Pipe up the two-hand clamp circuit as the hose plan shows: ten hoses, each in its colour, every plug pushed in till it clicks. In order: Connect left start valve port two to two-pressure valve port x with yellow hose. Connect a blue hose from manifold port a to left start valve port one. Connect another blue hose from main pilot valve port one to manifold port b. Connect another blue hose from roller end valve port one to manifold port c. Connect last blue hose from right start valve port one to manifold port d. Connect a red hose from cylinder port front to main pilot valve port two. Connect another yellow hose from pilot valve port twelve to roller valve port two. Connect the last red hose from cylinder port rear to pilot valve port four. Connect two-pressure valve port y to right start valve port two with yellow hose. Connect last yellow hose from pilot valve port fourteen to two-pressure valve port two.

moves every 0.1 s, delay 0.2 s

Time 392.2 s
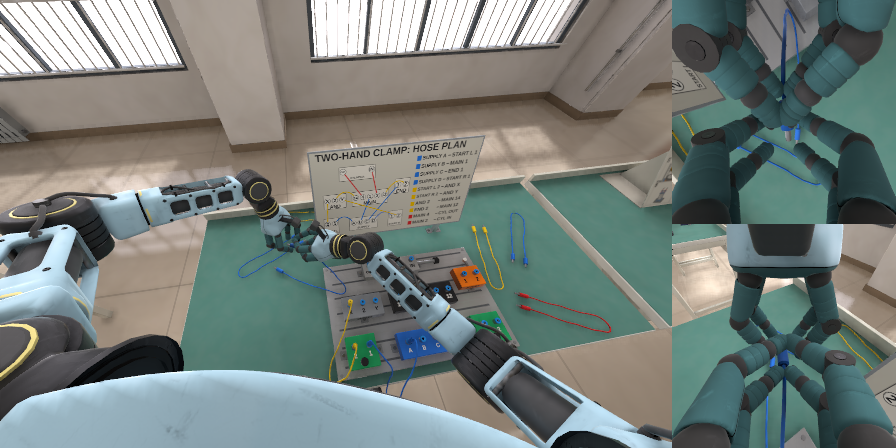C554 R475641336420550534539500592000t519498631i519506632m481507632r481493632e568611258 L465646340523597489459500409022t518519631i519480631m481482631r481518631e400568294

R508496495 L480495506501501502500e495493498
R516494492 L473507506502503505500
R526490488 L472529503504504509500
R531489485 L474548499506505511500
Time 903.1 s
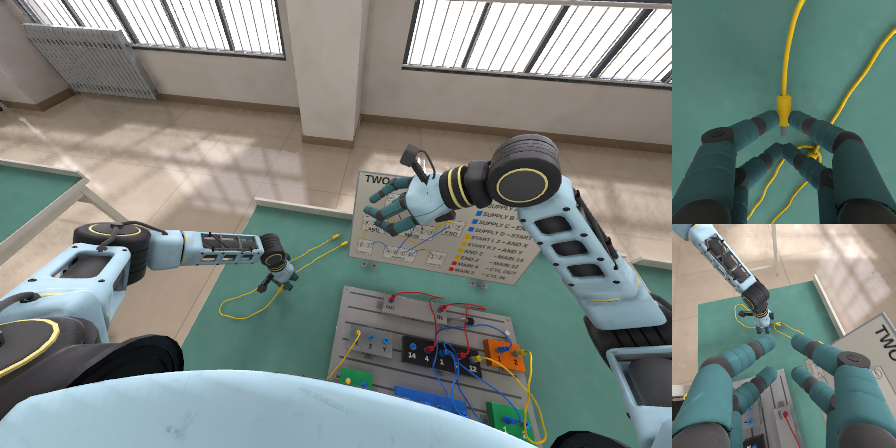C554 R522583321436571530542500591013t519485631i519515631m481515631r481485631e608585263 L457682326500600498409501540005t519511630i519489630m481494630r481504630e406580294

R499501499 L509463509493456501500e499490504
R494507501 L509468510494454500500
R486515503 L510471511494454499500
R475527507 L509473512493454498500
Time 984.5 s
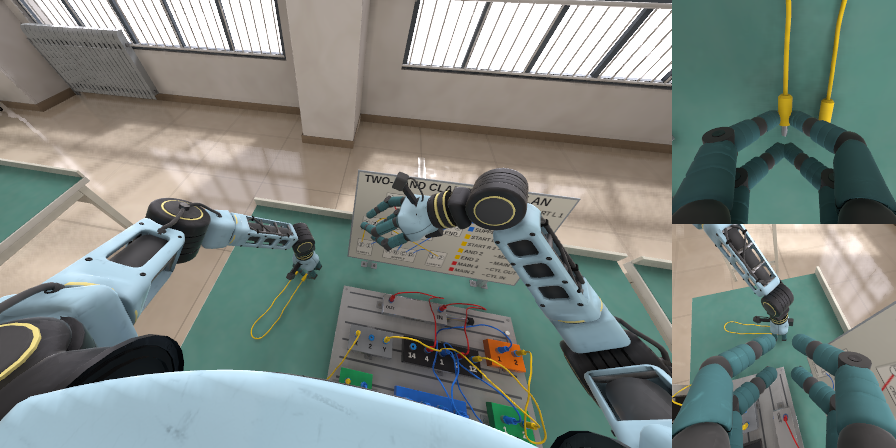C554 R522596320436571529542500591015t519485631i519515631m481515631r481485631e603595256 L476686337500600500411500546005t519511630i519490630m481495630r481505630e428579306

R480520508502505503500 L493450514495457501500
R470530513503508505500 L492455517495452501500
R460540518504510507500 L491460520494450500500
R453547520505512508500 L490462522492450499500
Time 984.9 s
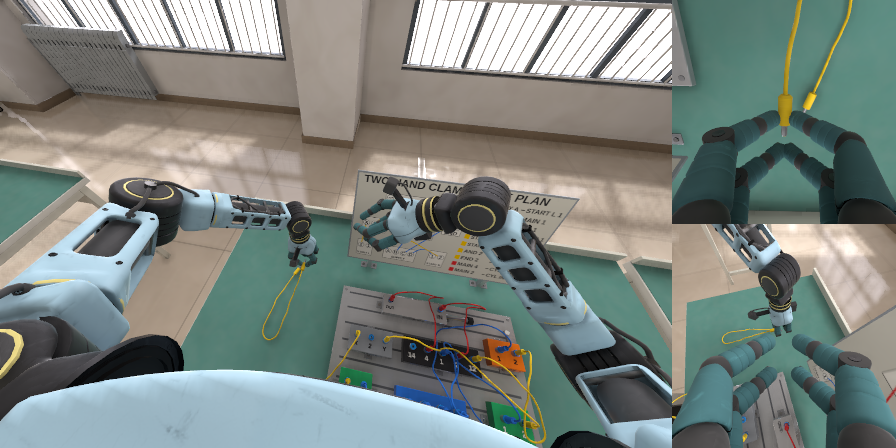C554 R516602324435568534547500589015t519485631i519515631m481515631r481485631e599599256 L474668341501600495400501502005t519511630i519490630m481495630r481505630e421570308

R450551522506513508500 L488464524490454497500e493489500
R448553521507514508500 L486467525489459495500e494491500
R451550520507513508500 L487472522490468493500e496494501
R455545517507512507500 L489480517491477494500
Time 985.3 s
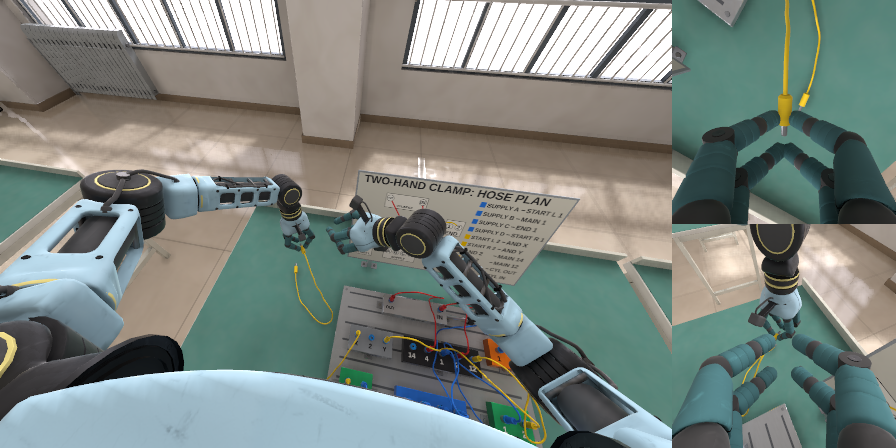C554 R498620332435560547559501581015t519484631i519515631m481515631r481485631e585609253 L470655350509599487416501446005t519511630i519490630m481495630r481505630e418566307

R465535513506510505500 L493487510495486496500
R474526509504508504500 L498494504
R486516504 L500498500499498499500
R494507501
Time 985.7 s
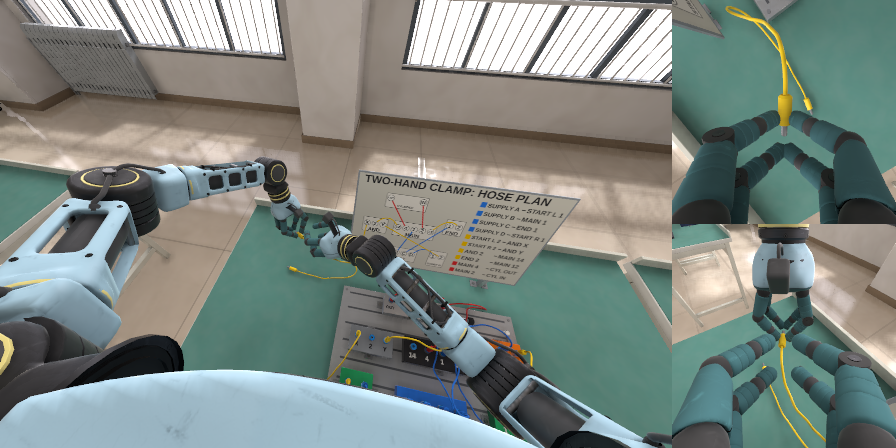C554 R485633338438552559569500573015t519484631i519515631m481515631r481485631e571614249 L467650354519597482430500429005t519511630i519490630m481495630r481505630e417565307

R499502499501501500500
hold
hold
hold
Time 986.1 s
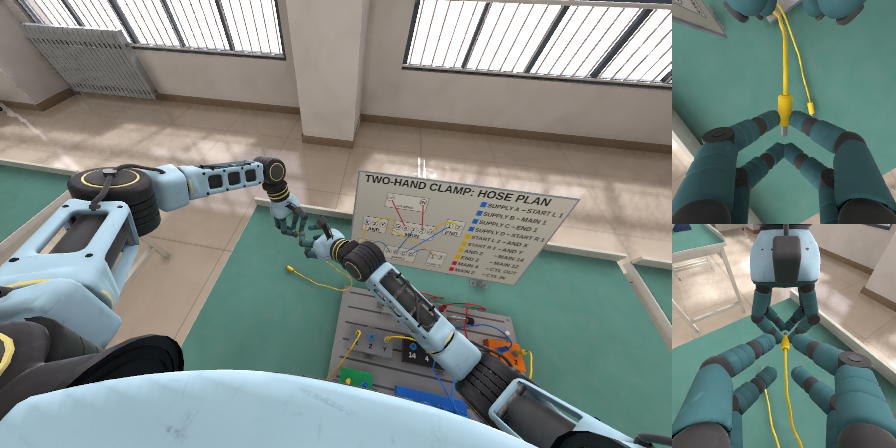C554 R483635339439551561570500571015t519484631i519515631m481515631r481485631e568615249 L467650355519596481430500429005t519511630i519490630m481495630r481505630e417565307

hold
R502499499 L502499498
R503499499
hold
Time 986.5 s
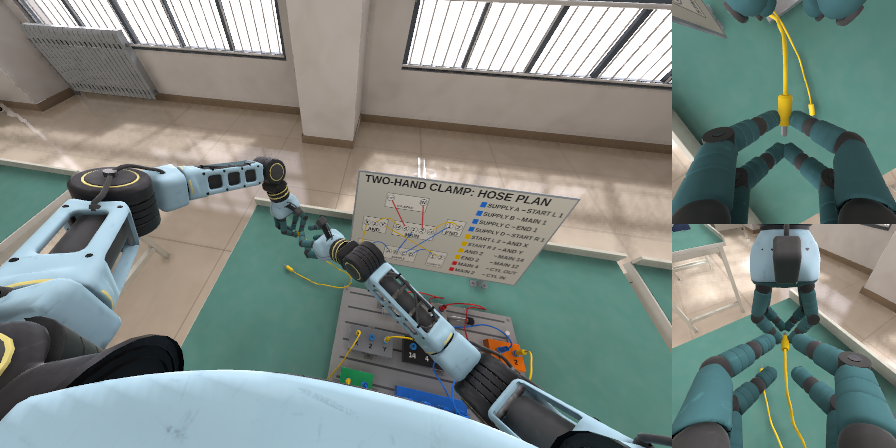C554 R483635339439551561570500571015t519484631i519515631m481515631r481485631e568615249 L467650354519596481430500429005t519511630i519490630m481495630r481505630e417565307

L502499498
hold
hold
hold
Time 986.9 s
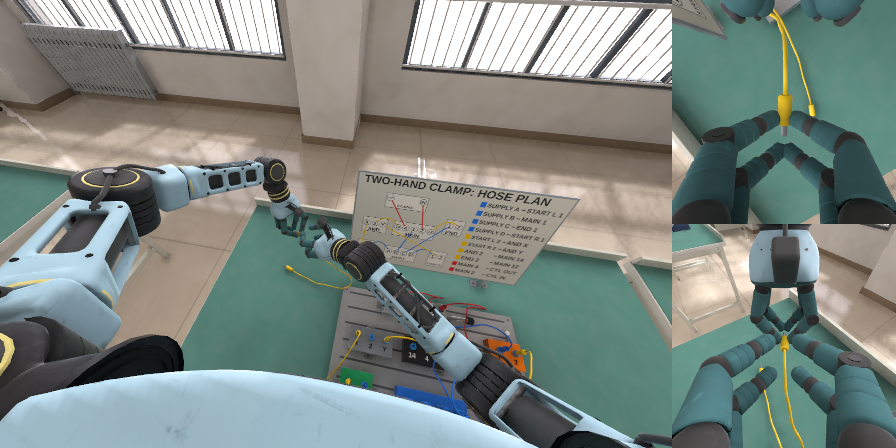C554 R483635339439551561570500571015t519484631i519515631m481515631r481485631e568614249 L468650354519596481430500429005t519511630i519490630m481495630r481505630e417565307

hold
hold
hold
hold
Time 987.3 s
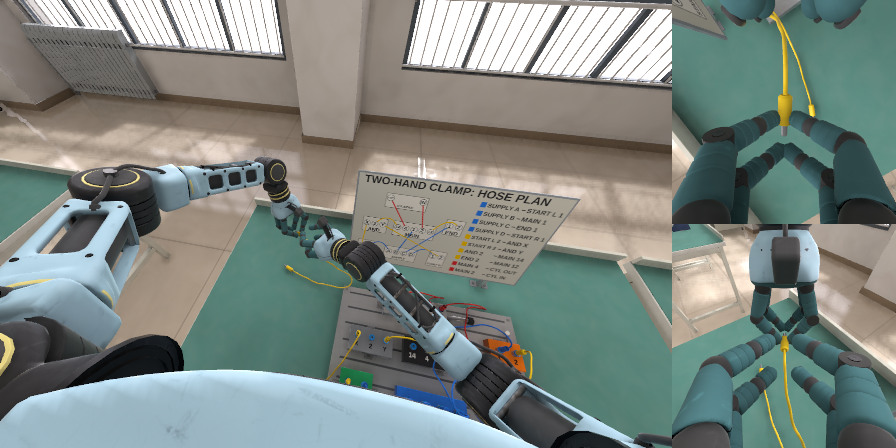C554 R483635339439551561570500571015t519484631i519515631m481515631r481485631e568614249 L468650354519596481430500429005t519511630i519490630m481495630r481505630e417565307

hold
hold
hold
hold
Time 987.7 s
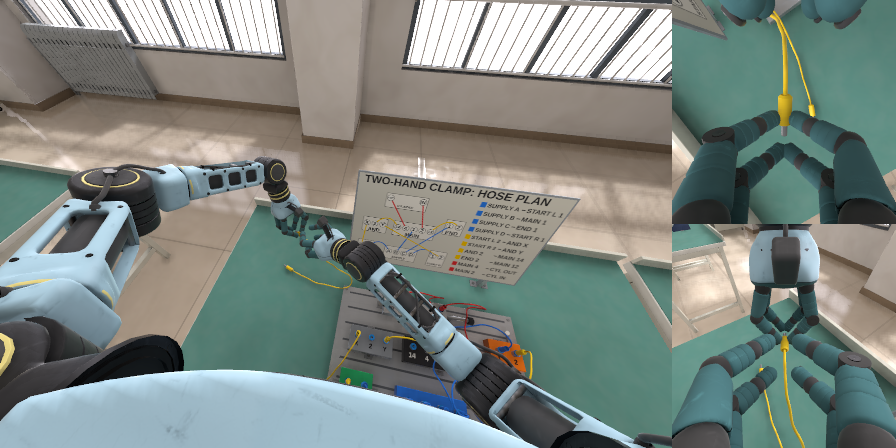C554 R483635339439551561570500571015t519484631i519515631m481515631r481485631e568614249 L468650354519596481430500429005t519511630i519490630m481495630r481505630e417565307

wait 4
R497503502
R493508506
R489513510
R487516511499501500500 L500499499
R488514511
R490511508
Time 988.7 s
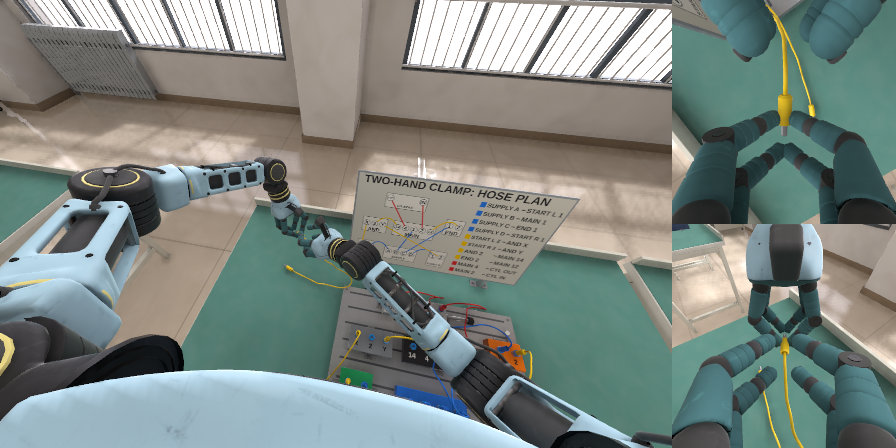C554 R479640342439551561570500571015t519484631i519515631m481515631r481485631e564614251 L468650354519596481430500429005t519511630i519490630m481495630r481505630e417565307

R492508507
R495507505
R497504503
hold
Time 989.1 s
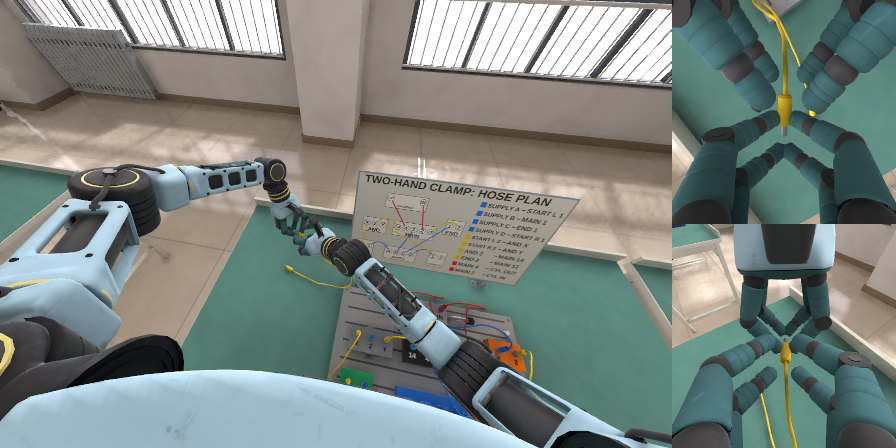C554 R476643345439551561571501571015t519484631i519515631m481515631r481485631e560613254 L468650354519596481430500429005t519511630i519490630m481495630r481505630e417565307

hold
Rt500506500i500495500m500495500r500505500
hold
Rt500506500
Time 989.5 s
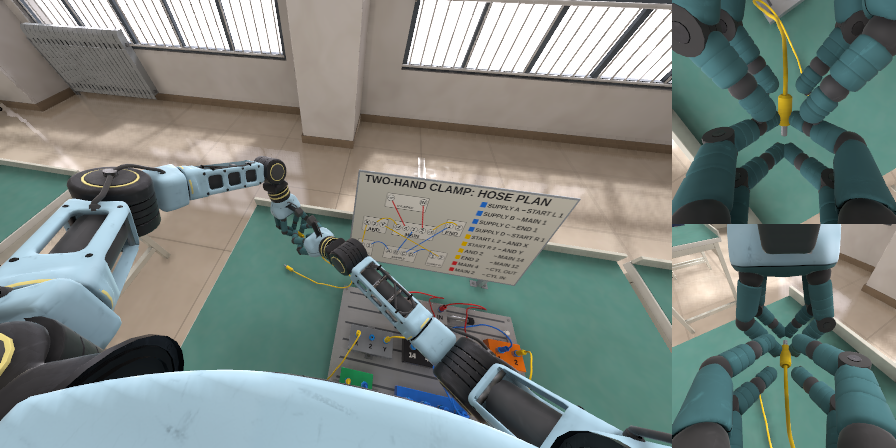C554 R476644346439551561571501571013t519485631i519515631m481514631r481486631e559612254 L468650354519596481430500429005t519511630i519490630m481495630r481505630e417565307

Rt500506499i500495500m500495500r500505500
Rt500506500i500495500m500495500r500505500
Rt500506500m500495500r500505500
Rt500505500i500495500m500494500r500505500
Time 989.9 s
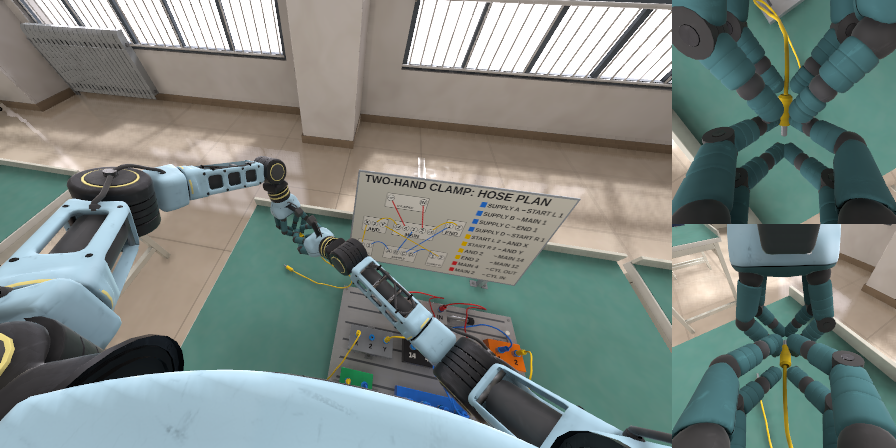C554 R476644346439551561571501571000t519494631i519508631m481509631r481491631e559612254 L468650354519596481430500429005t519511630i519490630m481495630r481505630e417565307

Rt500505500i500494500m500494500r500506500
Rm500495499r500507499
R500499499t500504499i500492499m500497499r500504499
Rt500508496i500489495m500488495r500511495
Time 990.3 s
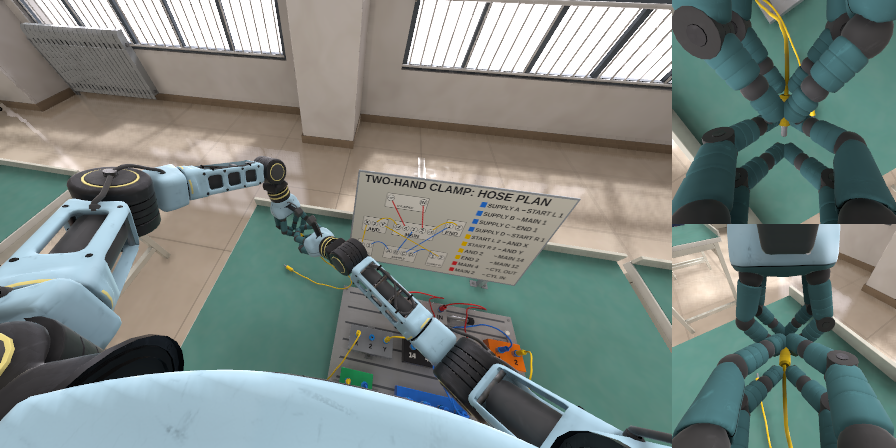C554 R476644346439551561571501571000t519496633i519508633m481509633r481492633e559612254 L468650354519596481430500429005t518511630i519490630m481495630r481505630e417565307

Rt500519489i500473484m500471484r500527484
Rt500529479i500459467m500457467r500541467
Rt500535471i500453453m500451452r500548453
Rt500534472i500453453
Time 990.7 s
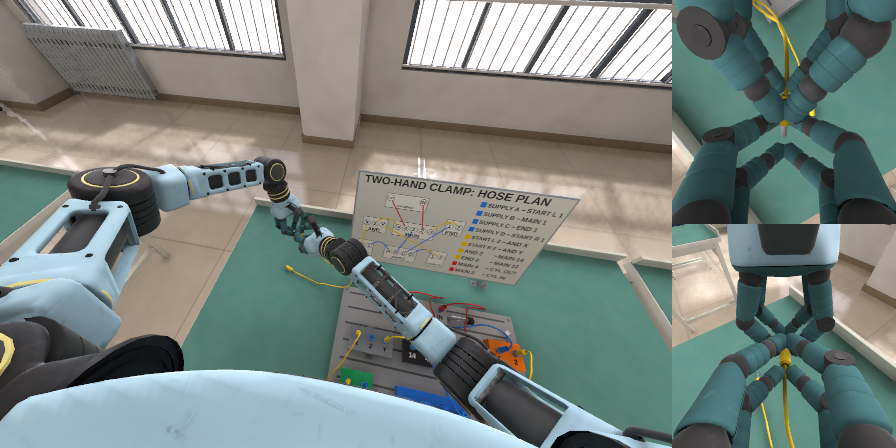C554 R476644346439551561571501571000t519498632i519507633m481508633r481493633e559612254 L468650354519596481430500429005t518511630i519490630m481495630r481505630e417565307

Rt500533473m500454454r500546454
hold
hold
hold
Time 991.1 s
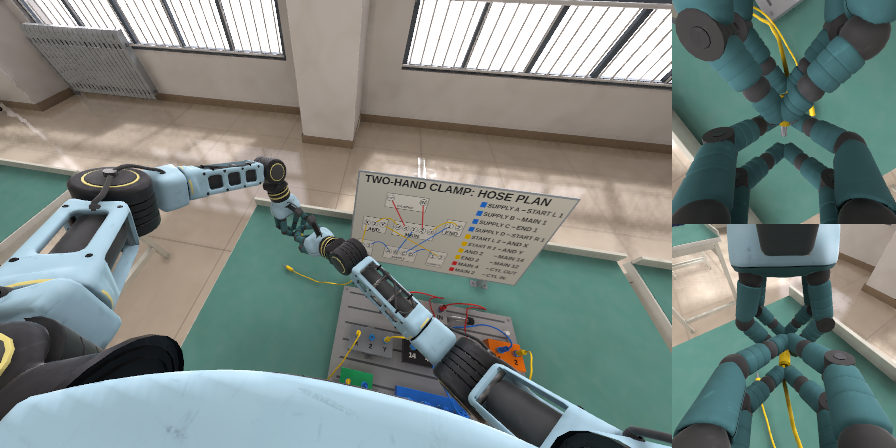C554 R476644346439551561571501571000t519499631i519507633m481506632r481495632e559612254 L468650354519596481430500429005t518511630i519490630m481495630r481505630e417565307

hold
hold
Lt500488495i500519491m500518490r500482490
Lt500497499i500506498m500505498r500495498
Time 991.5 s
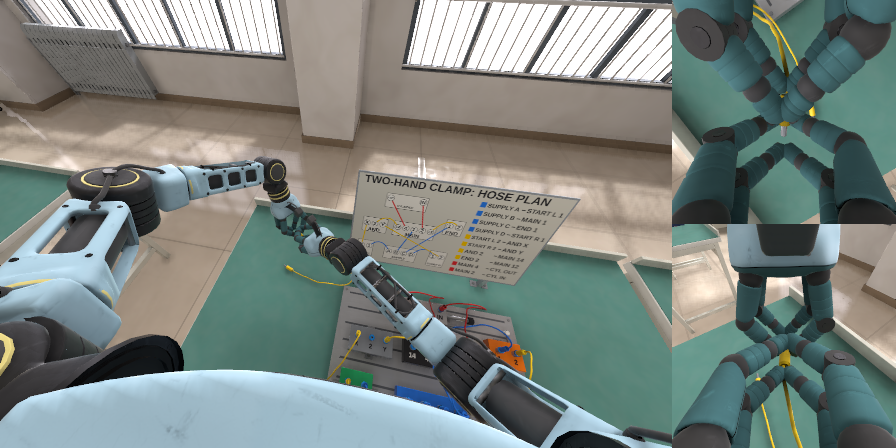C554 R476644346439551561571501571000t519499631i519507633m481506632r481495632e559612254 L468650354519596481430500429005t518511630i519490630m481495630r481505630e417565307

Lt500501500i500499500m500499500r500501500
Rm500454455 Lt500503500i500497500m500497500r500503500
Lt500505500i500495500m500494500r500506500
Lt500508500i500492500m500489500r500510500
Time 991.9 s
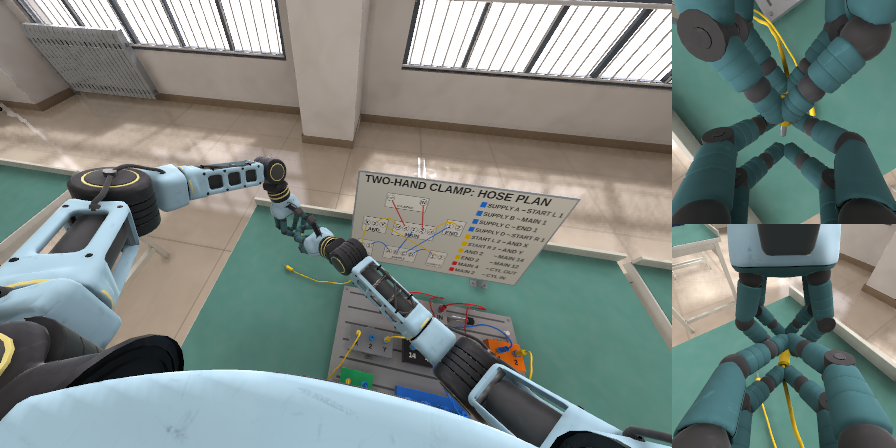C554 R475644346439551561571501571000t519499631i519507633m481505632r481495632e559612254 L468650354519596481430500429011t518514630i519487631m481493631r481508630e417565307

Li500494500m500489500r500510500
Lt500501500
Li500499500m500496500r500504500
Lt500498500
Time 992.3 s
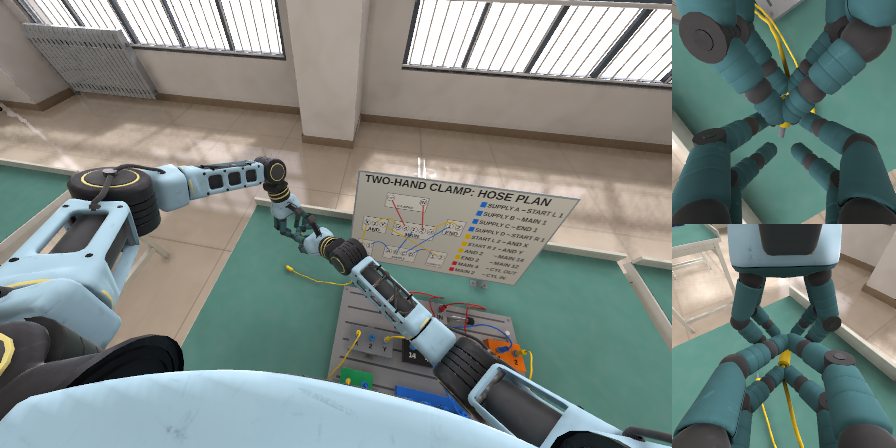C554 R475644346439551561571501571000t519499631i519507633m481505632r481495632e559612254 L468650354519596481430500429023t518520630i519481631m481482631r481518631e417565307

Lt500500501
hold
R502499497 L500498499
R507496493 L496493503
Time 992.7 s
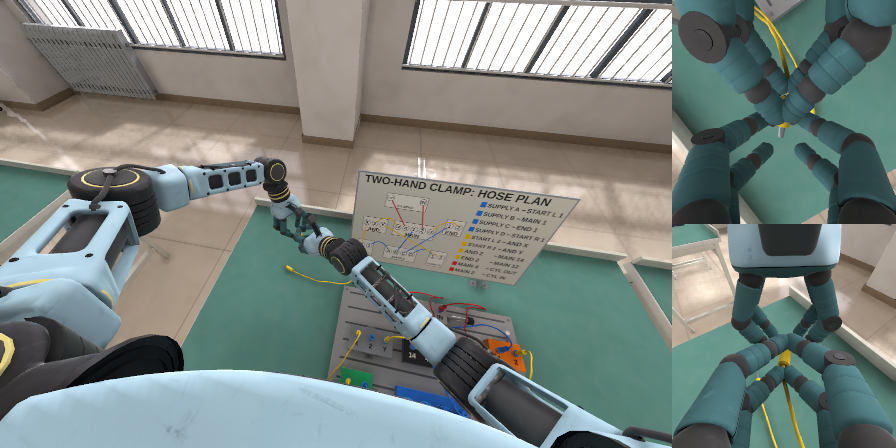C554 R475644346439551561571501571000t519499631i519507633m481505632r481495632e559612254 L468650354519596481430500429022t518519631i519481631m481481631r481519631e417565307

R513493487 L491490506501500501500
R520490479 L485496505503497502500
R523488475e526506481 L480509501505495505500
R522489476 L478530490507492507500
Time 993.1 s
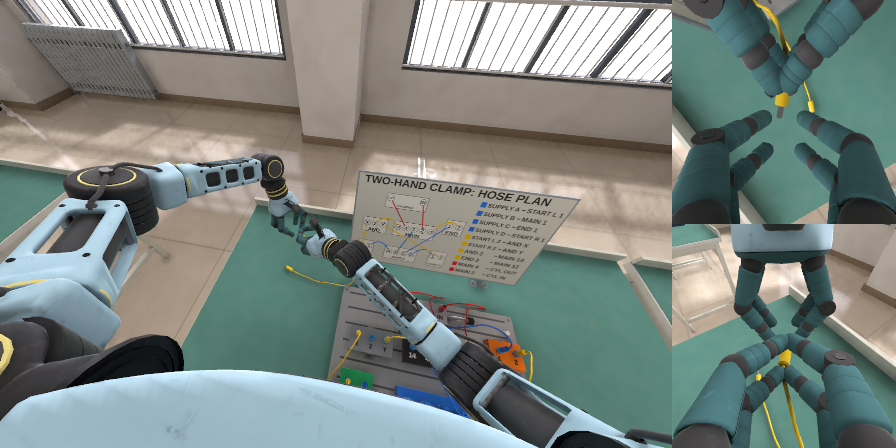C554 R479642342439551561571501570000t519499631i519507633m481505632r481495632e563614251 L465648356518597483430500428022t518519631i519481631m481481631r481519631e416564306

R517492481 L480548481508490509500
R510495489 L482559475508489510500
L484561475508489510500e502518495
L487556477506491508500
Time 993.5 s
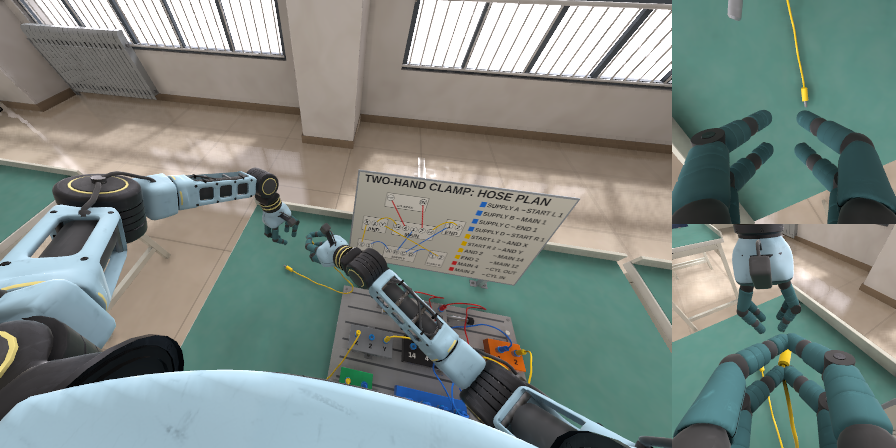C554 R486639336439551561571501570000t519499631i519507633m481505632r481495632e570615245 L457663352510599493439500421022t518519631i519481631m481481631r481519631e412568304

L490547482505494506500
L494536487503496504500
R501499498 L496525492
L499514495
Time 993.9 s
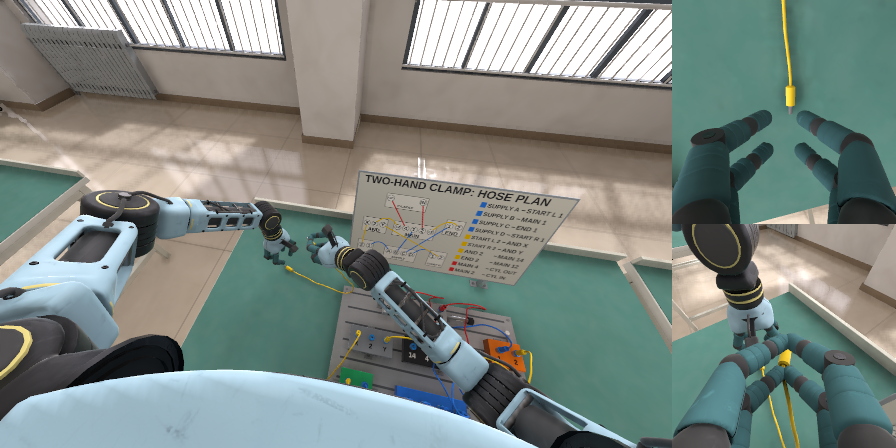C554 R486639336439551561571501571000t519499631i519507633m481505632r481495632e571615245 L453681345501600499447500416022t518519631i519481631m481481631r481519631e415575302

hold
L501500499501500500500
hold
hold
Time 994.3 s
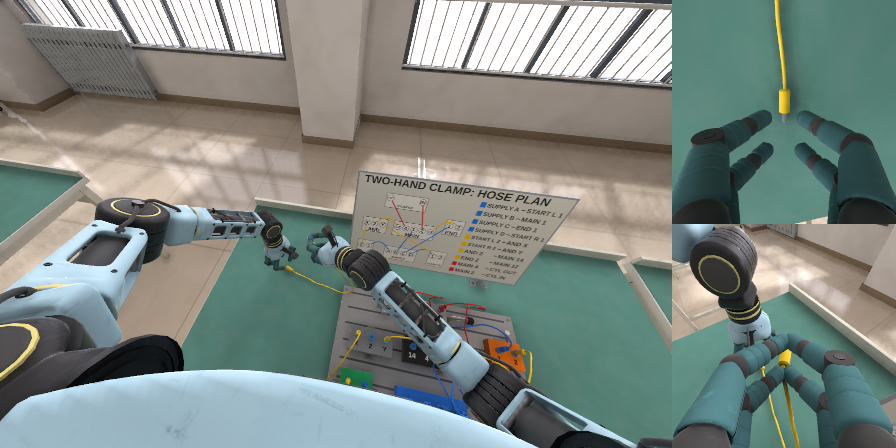C554 R486639336439551561571501571000t519499631i519507633m481505632r481495632e571615245 L452685344501600500447500415022t518519631i519481631m481481631r481519631e416577302

hold
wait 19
L500507498
L500515498500499500500
L500519498
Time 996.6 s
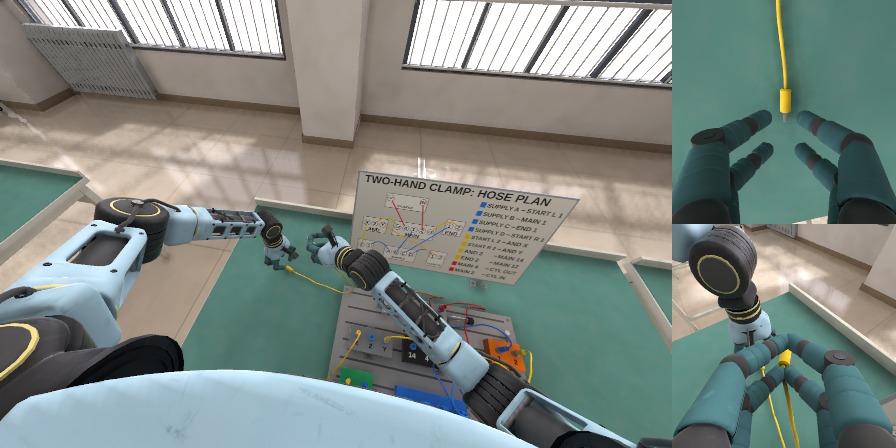C554 R486639336439551561571501571000t519499631i519507633m481505632r481495632e571615245 L452686344501600500447500415022t518519631i519481631m481481631r481519631e416577302

L500518498
L500515498
L500512498t500495500i500504501m500504501r500496501
L500507498
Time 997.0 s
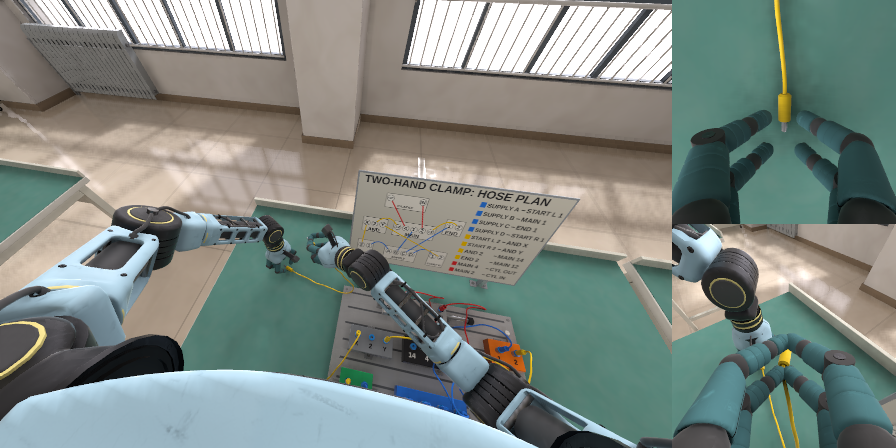C554 R486639336439551561571501571000t519499631i519507633m481505632r481495632e571615245 L452692344501600499448500415022t518519631i519481631m481481631r481519631e420582301

Lt500494500i500504500m500505500r500496500
Lt500495500i500506500m500506500r500495500
L500503499t500495500i500506500m500506500r500494500
Lt500495500m500506500
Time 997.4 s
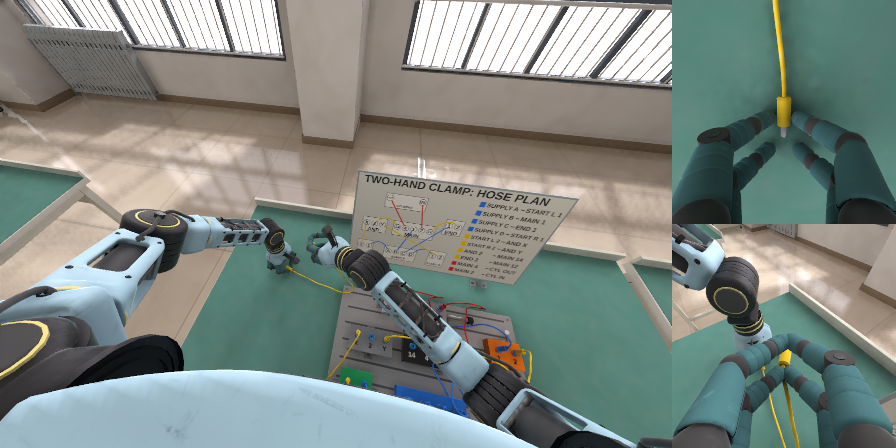C554 R486639336439551561571501571000t519499631i519507633m481505632r481495632e570615246 L452694345501600500448500415012t518513631i519485631m481485631r481516631e421583302

Lt500499500i500500499m500506500r500495500
Li500500499m500506500r500495500
Lm500506500r500495500
Lr500495500
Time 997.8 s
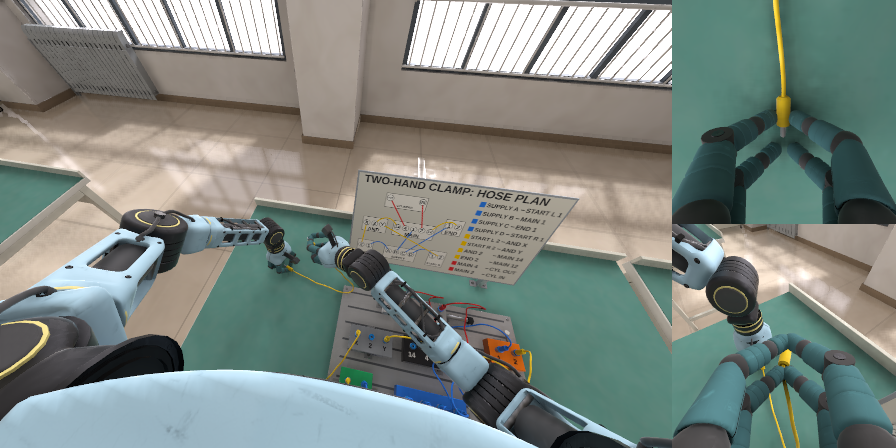C554 R486639336439551561571501571000t519499631i519507633m481505632r481495632e571615246 L452694345501600500448500415010t518512632i519486631m481492631r481510631e421583302

Lt500496498i500506498m500504498r500496498
Lt500488495i500516493m500514493r500486493
L499503498500500500500t500482491i500526487m500523486r500477486
L499502498t500482491i500528485m500526484r500474484
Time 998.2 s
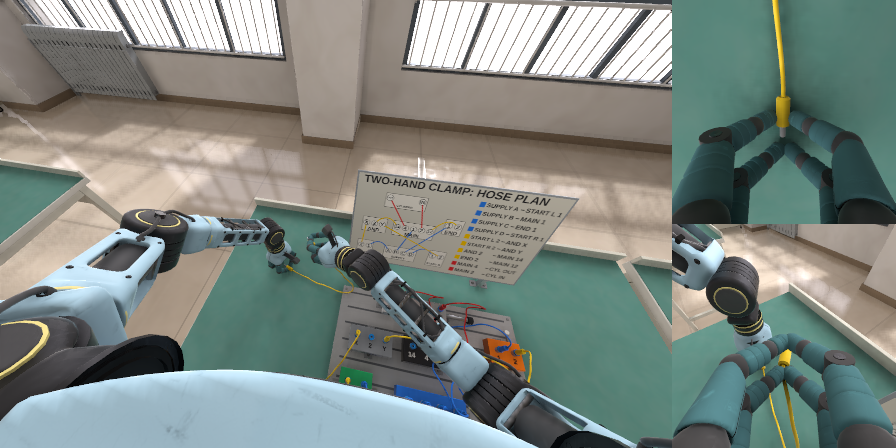C554 R486639336439551561571501571000t519499631i519507633m481505632r481495632e570615246 L452694345501600500448500415007t518510630i519487631m481495630r481506630e421583301

L499500498i500528485m500525484r500475484
L500493498
L500482498e491486504
L501468498500499500500e484477505
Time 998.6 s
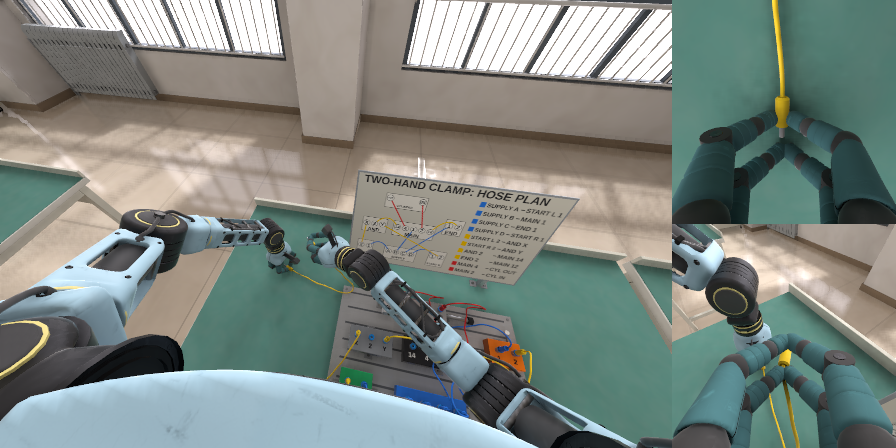C554 R486639336439551561571501571000t519499631i519507633m481505632r481495632e571615245 L452693344501600500448500415005t518509630i519487631m481496630r481506630e420583301

R501498498500500499500 L502456497499499499500e478471503
R503491496498501498500 L503443496498499498500e472467499
R506481495496503495500 L505432495497498497500e469464495
R511466491491507492500 L506424494497498496500e469462492
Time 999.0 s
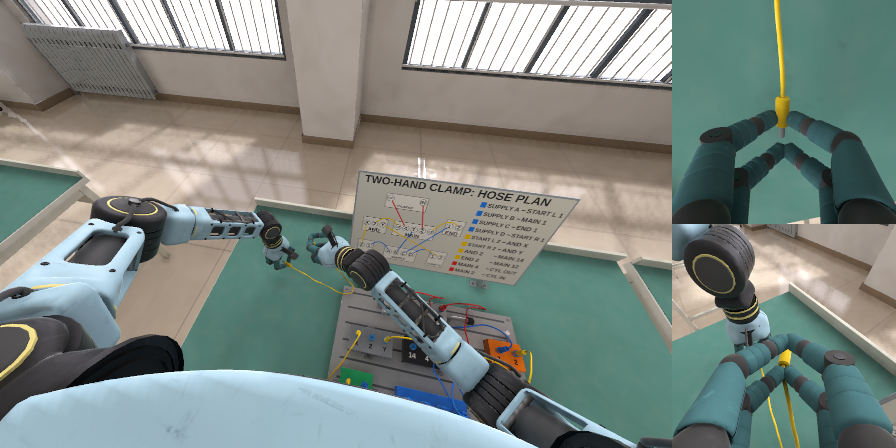C554 R486638335440553560571500570000t519499631i519507633m481505632r481495632e571615245 L452676343502600500449501414005t518509630i519487631m481496630r481506630e412573302

R518454486486511488500 L506420493497498496500
R532451475479516484500 L507418492496498496500
R546456464473521481500 L509418491496497495500
R557467456468524481500e484493522 L514420487494495492500
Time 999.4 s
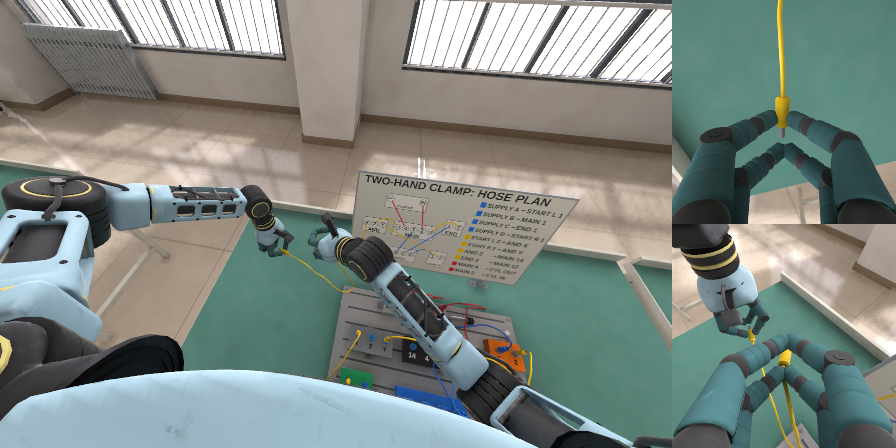C554 R493625331455568557579501562000t519499631i519507633m481505632r481495632e567615247 L454652342507600498451501413005t518509630i519487631m481496630r481506630e401560297

R558477454468524483500e497490527 L518426482493494489500
R550487460472520487500e540473546 L521443479493493488500
R542495469478516490500e561463549 L522461479493493488500
R539500476481514492500e564457542 L523473479493493488500
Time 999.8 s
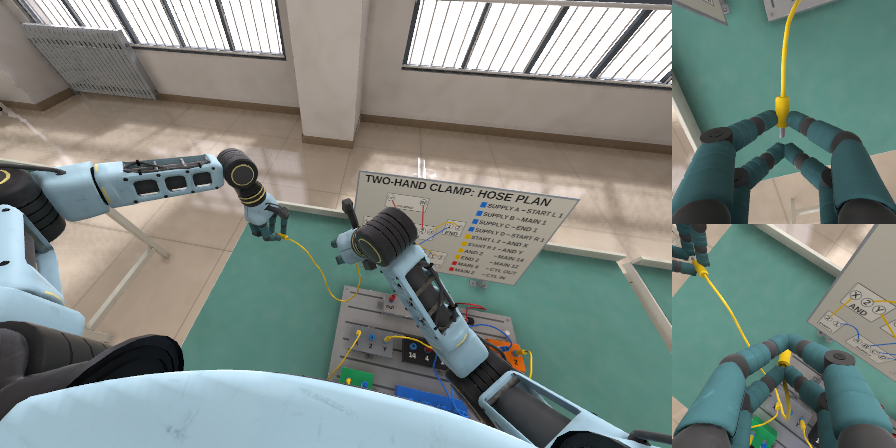C554 R512616316483592537593502538000t519499631i519507633m481505632r481494632e569611257 L460625337519598493458501409005t518509630i519487631m481496630r481506630e394552292

R537501477482512494500e551461527 L523478479493492487500
R542504470480514496500e550465512 L530481469492489480500
R551508461476518496500e554469496 L540486456490486471500
R559515454474520497500e560468481 L549497446489484463500
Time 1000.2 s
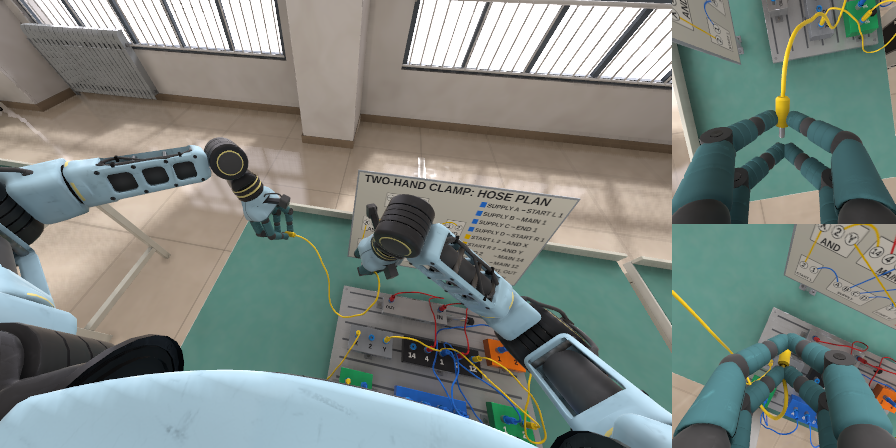C554 R526616306496598518598500522000t519499631i519507633m481505632r481494632e589597267 L469617328536592488467501405005t518509630i519487631m481496630r481506630e390552287

R562521452473520498500e562464470 L553508442490483458500
R557530457476518500500e555465464 L547522449492485461500
R548537464480516501500e541476461 L537533459495487468500
R536543474485513501500 L524544472497490478500
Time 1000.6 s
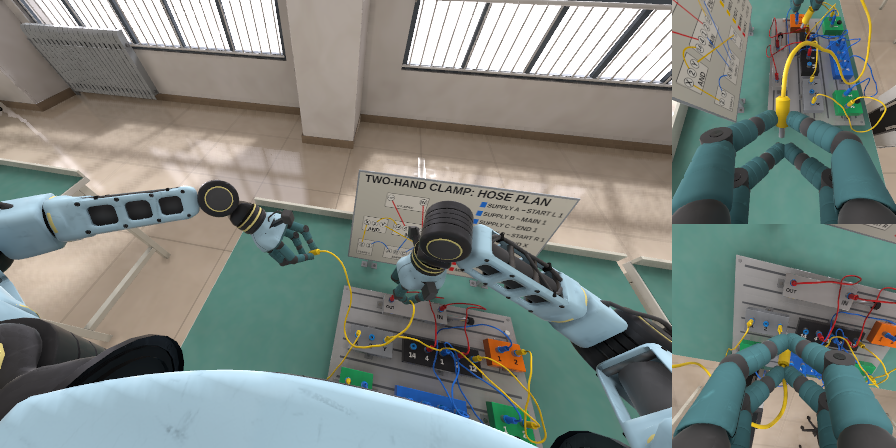C554 R547624291500599488600500498000t519499631i519507633m481505632r481495632e611586259 L488618310576564489486500401005t518509630i519487631m481496630r481506630e385557278

R526547481489509501500 L515551481499493486500
R516550487492506501500 L509553487499495492500
R510553491 L506553491500497495500e512543494
R506553493497502500500 L504546493500498497500e511540490
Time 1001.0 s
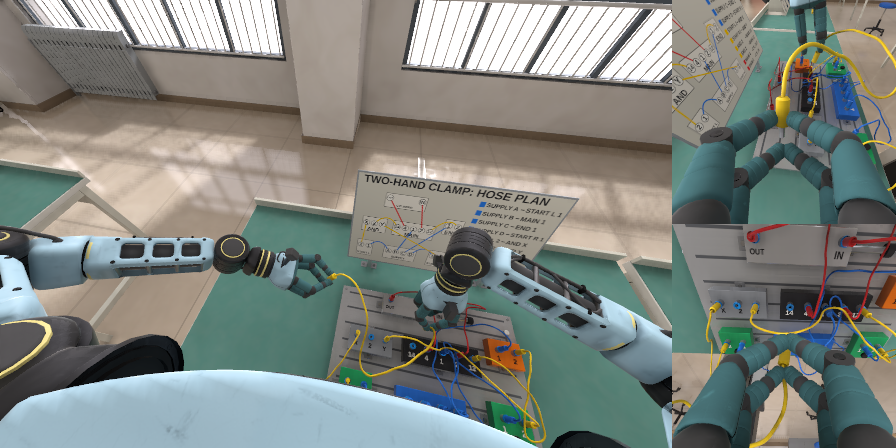C554 R557640283496596473599500485000t519499631i519507633m481505632r481495632e617584248 L495635303589546496495500400005t518509630i519487631m481496630r481506630e387569278

R505552495498501500500 L502537495e510533489
R504546496499501500500 L501523497
R503537497500501500500 L500511498i500528484
R502523497
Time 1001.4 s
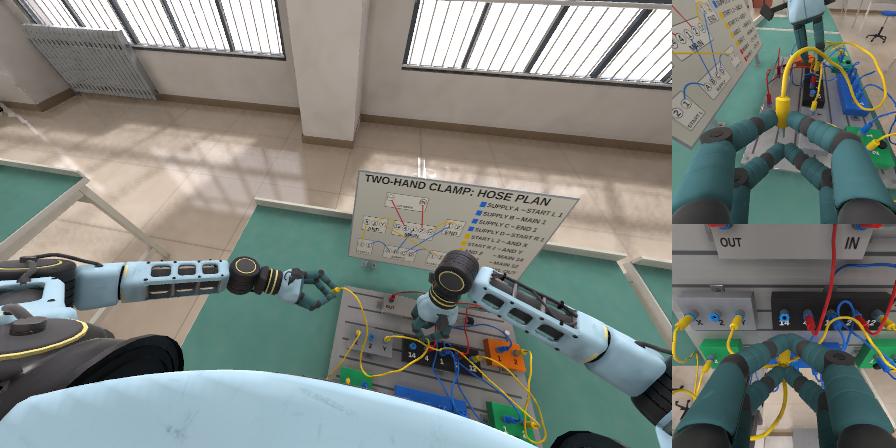C554 R559659281495595469599500483000t519499631i519507633m481505632r481494632e615589246 L497649301590543497497500400005t518509630i519487631m481496630r481506630e391581275

hold
R500502499 L500500499
R500500499
hold
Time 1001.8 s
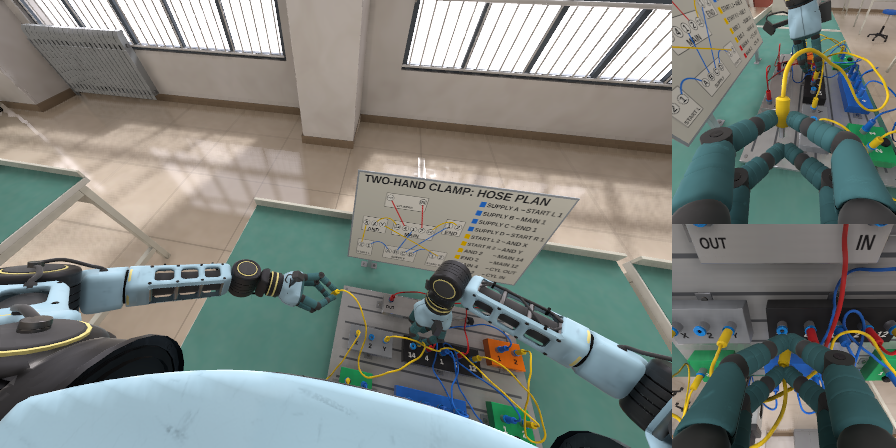C554 R560665281495595469598499483000t519499631i519507633m481505632r481494632e614591245 L497650301590544497497500400005t518509630i519487631m481496630r481506630e391581275

hold
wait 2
R499500499
Lt501484493
hold
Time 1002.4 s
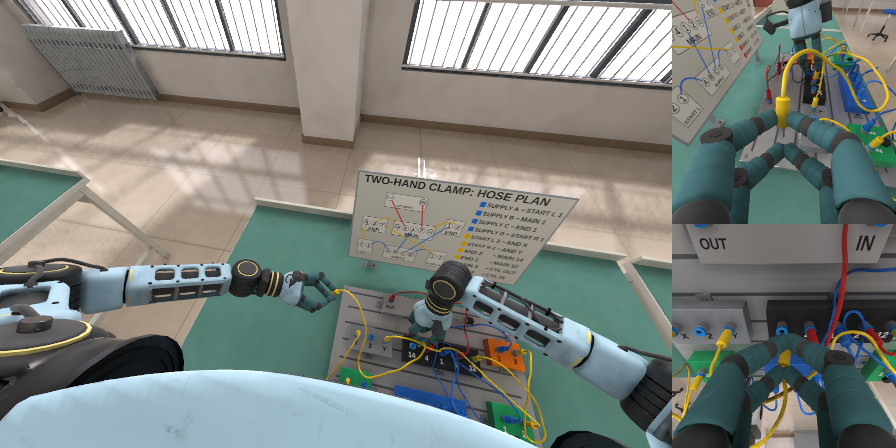C554 R560665281495595469598499483000t519499631i519507633m481505632r481494632e614591245 L497650301590544497497500400005t518509630i519487631m481496630r481506630e391581275

hold
hold
hold
hold
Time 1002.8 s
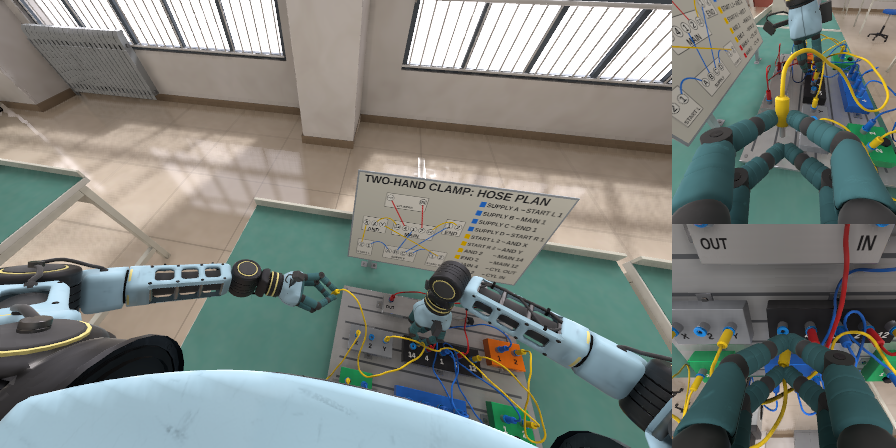C554 R559665281495595469598499483000t519499631i519507633m481505632r481494632e614591245 L497650301590544497497500400005t519509630i519487631m481496630r481506630e391581275

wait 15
R496505500498500501500
R493511501496500501500
R494513501496500501500 Lt499484492i501529483
R496511500
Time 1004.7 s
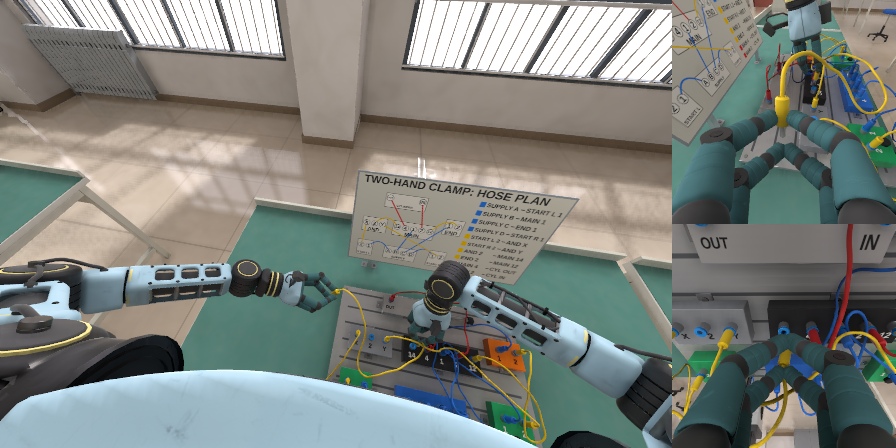C554 R558668281494594466598500483000t519499631i519507633m481505632r481494632e612592247 L497650301590544497497500400005t519509630i519487631m481496630r481506630e391581275

R500508499499500500500
R502506498
hold
R501502499
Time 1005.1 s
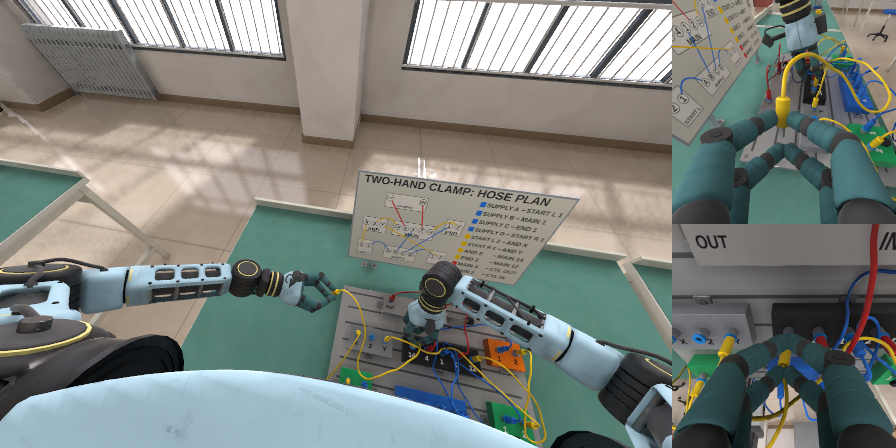C554 R558671281494593465598500483000t519499631i519507633m481505632r481494632e610594247 L497650301590544497497500400005t518509630i519488631m481496630r481506630e391581275

hold
Rt500532474i500453454m500455456r500546455 L500500500
Rt500529478i500456461m500458463r500543462
Rt500528480i500458464m500459466r500541465
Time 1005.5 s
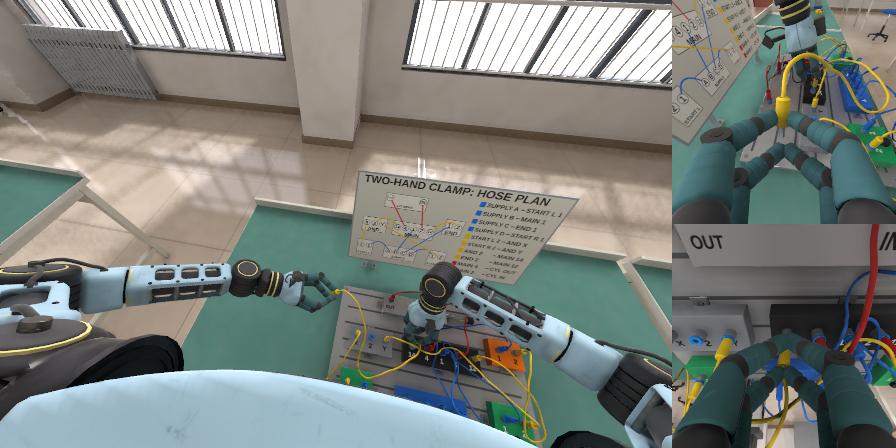C554 R558671281494593465598500483000t519499631i519507633m481505632r481494632e610594247 L497650301590544497497500400005t518509630i519488631m481496630r481506630e392581275

Rt500529479i500457463m500459465r500542464
Rt500529478i500456461m500458463r500543462
Rt500530478i500455460m500457462r500543461
Rt500530477i500455459m500457461r500544460
Rt500531476i500454457m500456459r500544458
Rt500531475i500454456m500456458r500545457
Rt500532475i500453455m500455457r500545456
Rt500532474i500453454m500455456r500546455
Rt500533474i500452453m500454455r500546454
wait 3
R502501499
R503501498
R504502498t500532475i500453455m500456457r500545456
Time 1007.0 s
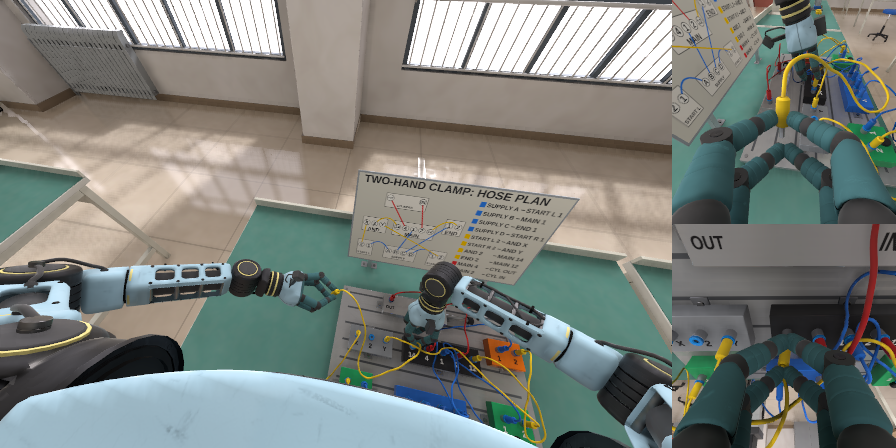C554 R558671281494593465598500483000t519499631i519507633m481505632r481494632e610594247 L497650301590544497497500400005t518509630i519488631m481496630r481506630e392581275

R505503498t500529479i500456462m500459464r500542463
R504505498t500526482i500460468m500462470r500539469
R502506498t500522486i500464474m500466476r500535475
R501508498t500521487i500466476m500468478r500533477
